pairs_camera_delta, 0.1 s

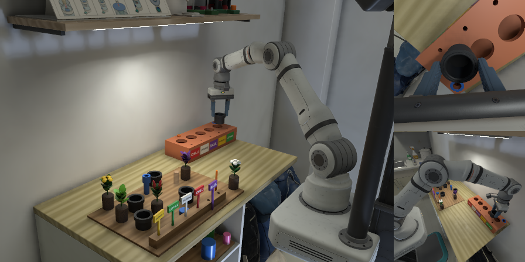R 106 -81 1716, -3 94 34, -96 7 -27, 54. Base. Camera 665, 3 -94 -35

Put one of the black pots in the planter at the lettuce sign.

position x=-3 y=-5 z=+35 rotation rx=+0.4 ry=+0.0 rz=+0.1 grip=-4 | base forward=+0 left=+0 turn_left=+0.0
